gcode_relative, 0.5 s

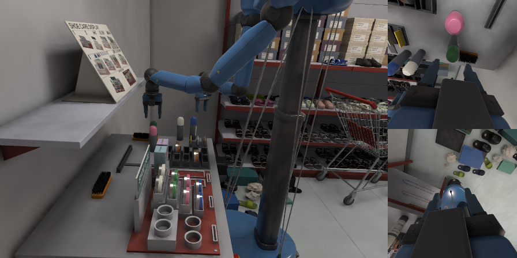R 295 -484 926, 1 0 -100, -79 -62 -1, 59. L 571 -93 994, 0 -19 -98, 100 0 0, 62. Base. Camera 381 1239 1421, -2 -94 -35, -100 0 5

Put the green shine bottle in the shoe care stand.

T2 G91 G1 X-0.4 Y1.5 Z-25.7
